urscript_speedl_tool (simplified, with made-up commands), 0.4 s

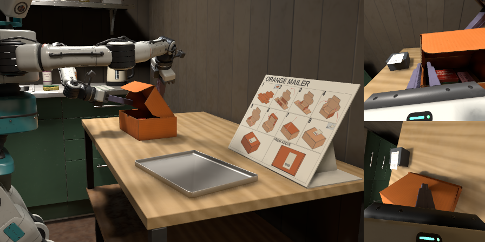R -93 193 1539, -12 83 55, 47 54 -70, 0. L -238 227 1625, 85 27 46, 48 -4 -87, 20. Base. Camera 1169, 0 19 98, 100 0 0

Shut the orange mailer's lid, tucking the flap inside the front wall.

right: speedl(in_tool([-0.023, 0.003, 0.008, 0.00, 0.00, 0.00]), a=5)
right: rq_move(255)
left: speedl(in_tool([0.008, -0.050, -0.113, -0.07, -0.10, -0.02]), a=5)
left: rq_move(237)
set_base([0.000, 0.000, 0.000])
